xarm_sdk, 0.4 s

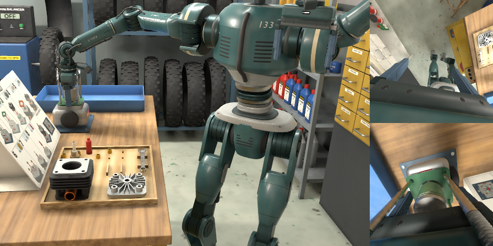R 184 -720 111, -1 0 -100, 81 59 -1, 95. L 345 234 439, 0 0 -100, 0 -100 0, 110. Base. Camera 1278 451 617, -81 -46 -36, -51 86 3
right.set_servo_cartesian([184.3, -719.6, 111.4, -179.4, -0.5, 126.1])
right.set_gripper_position(736)
left.set_servo_cartesian([345.3, 234.3, 439.2, 179.9, 0.0, 0.0])
left.set_gripper_position(850)
base.move(0.0, 0.0, 0.0)

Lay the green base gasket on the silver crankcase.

right.set_servo_cartesian([184.0, -719.9, 107.0, -179.9, -0.8, 126.1])
right.set_gripper_position(850)
left.set_servo_cartesian([345.4, 233.0, 439.6, 180.0, 0.0, 0.0])
